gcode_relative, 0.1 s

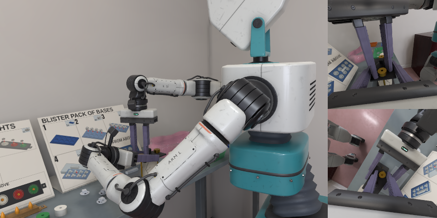R 486 51 127, 0 0 -100, 97 25 0, 33. L 479 14 107, -16 -95 -26, -99 17 0, 72. Base. Camera -132 840 439, 54 -83 -15, -84 -54 -4

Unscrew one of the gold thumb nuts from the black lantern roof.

T1 G91 G1 X0.0 Y0.0 Z0.0 A0.1 B0.0 C-0.3 S9.9
T2 G91 G1 X0.0 Y0.0 Z0.0 A0.0 B0.0 C0.0 S61.6
